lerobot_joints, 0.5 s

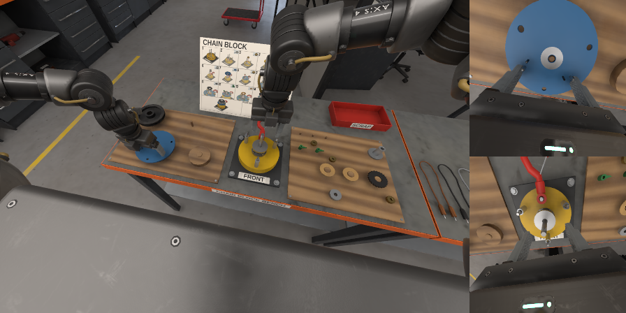R joints 110 2 -111 98 -67 17 2, 487 -20 157, 1 0 -100, 7 -100 0, 67. L joints 102 64 -124 123 -65 -12 -36, 406 411 40, 9 0 -100, -3 -100 0, 96. Torso joints 796. Base. Camera 116 13 589, 51 10 -85, 19 -98 0
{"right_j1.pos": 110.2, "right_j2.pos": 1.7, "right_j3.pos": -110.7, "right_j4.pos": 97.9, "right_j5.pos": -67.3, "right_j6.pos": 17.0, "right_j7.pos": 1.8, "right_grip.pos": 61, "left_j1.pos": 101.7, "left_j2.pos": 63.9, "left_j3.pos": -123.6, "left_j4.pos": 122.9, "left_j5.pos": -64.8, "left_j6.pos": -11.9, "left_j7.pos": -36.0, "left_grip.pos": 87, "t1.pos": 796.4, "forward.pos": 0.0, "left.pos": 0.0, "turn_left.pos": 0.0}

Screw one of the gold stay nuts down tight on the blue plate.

{"right_j1.pos": 114.8, "right_j2.pos": 11.0, "right_j3.pos": -118.4, "right_j4.pos": 97.8, "right_j5.pos": -64.0, "right_j6.pos": 21.0, "right_j7.pos": -34.0, "right_grip.pos": 38, "left_j1.pos": 107.8, "left_j2.pos": 62.3, "left_j3.pos": -120.8, "left_j4.pos": 127.8, "left_j5.pos": -70.9, "left_j6.pos": -6.9, "left_j7.pos": -28.7, "left_grip.pos": 73, "t1.pos": 796.7, "forward.pos": 0.0, "left.pos": 0.0, "turn_left.pos": 0.0}
